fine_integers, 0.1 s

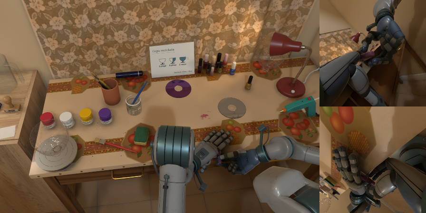R 405 -3 761, -3 100 4, 7 4 -100, 20, tips 15 30 122, 23 66 123, 6 65 123, -8 31 78, -18 32 70. L 456 -3 707, 37 -44 -81, -52 63 -58, 93, tips 15 37 105, 27 -142 89, 4 -150 97, -17 -141 93, -38 -121 81. Camera -84 227 1654, 65 -1 -76, -4 -100 -2
40550,-321,76122,-15294,-837,-342,1959,1484,3044,12192,2331,6553,12277,616,6453,12302,-843,3116,7833,-1838,3192,7034,45613,-255,70739,-9486,26401,-8421,9310,1469,3694,10494,2731,-14221,8928,423,-14961,9702,-1733,-14128,9270,-3823,-12055,8092

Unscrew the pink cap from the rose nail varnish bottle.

40611,-322,76077,-15294,-830,-333,1222,1484,3444,12192,2331,6153,12277,616,5952,12302,-922,3123,7837,-1808,3208,7069,45648,-273,70364,-9483,26446,-8361,9310,1381,3702,10524,2682,-14236,9000,423,-14958,9707,-1722,-14055,9343,-3831,-12043,8130
